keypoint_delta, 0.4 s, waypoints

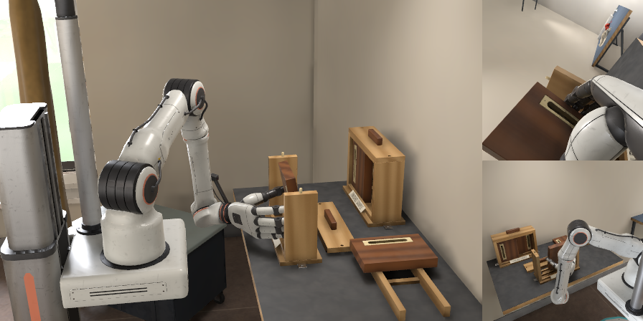R 122 743 1634, 97 -21 10, 9 -5 -99, 136, tips 29 -19 174, 30 139 178, 5 138 178, -19 136 174, -40 153 142. Base. Camera 880, -1 35 94, 100 3 0

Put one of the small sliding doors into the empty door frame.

R495510499501499486498502514t497536506i501486502m501485500r501486501l500501500 B500500500
